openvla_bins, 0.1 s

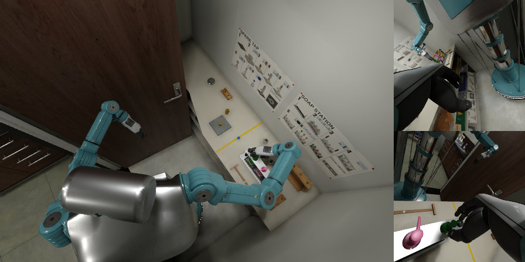R 340 138 1165, -2 33 94, -96 -28 8, 35, tips 15 22 124, 24 72 125, 6 71 124. L -330 13 1172, 5 36 93, -88 -43 21, 45, tips 16 -17 125, 24 -76 126, 6 -77 126. Base. Camera 2169, -2 -34 -94

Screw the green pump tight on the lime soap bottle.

128 130 133 128 128 127 95 128 128 128 128 128 128 128 128 128 128 128 128 128 128 128 118 128 128 128 128 128 128 128 128 128 128 128 128
